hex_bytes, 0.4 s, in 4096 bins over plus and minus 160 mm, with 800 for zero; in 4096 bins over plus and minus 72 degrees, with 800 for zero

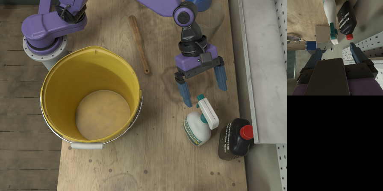R 166 694 244, 31 70 -64, 90 0 43, 94. Camera 1001, 1 95 32, 100 -1 0

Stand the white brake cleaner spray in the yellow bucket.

81180D9EF8008008002B9
